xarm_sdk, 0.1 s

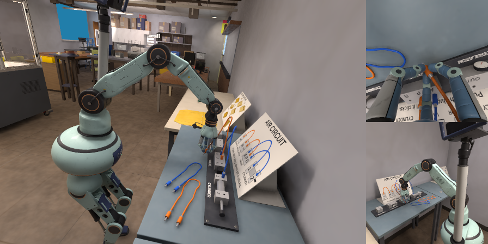R 553 -28 57, -2 -4 -100, 90 43 -4, 10, tips 0 -12 145, 11 5 146, -13 6 146. Base. Camera 351 -835 572, 7 91 -41, 99 -3 10
arm.set_servo_cartesian([552.5, -27.8, 56.5, -177.7, 1.5, 115.8])
arm.set_gripper_position(59)
arm.move_thumb(0.0, -12.1, 145.4)
arm.move_index(11.2, 5.4, 145.9)
arm.move_middle(-12.8, 6.2, 146.2)
base.move(0.0, 0.0, 0.0)

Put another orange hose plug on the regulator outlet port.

arm.set_servo_cartesian([561.4, -17.1, 72.0, -182.9, 1.0, 116.7])
arm.set_gripper_position(0)
arm.move_thumb(0.0, -4.4, 141.7)
arm.move_index(-3.8, 0.4, 137.9)
arm.move_middle(1.7, -0.2, 137.7)
